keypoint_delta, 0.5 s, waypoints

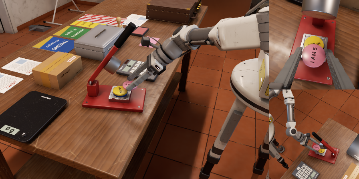R -15 486 705, -70 71 2, 4 0 100, 52. Camera 564, 0 59 81, 100 0 0

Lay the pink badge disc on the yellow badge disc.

R464517499499498512501498492
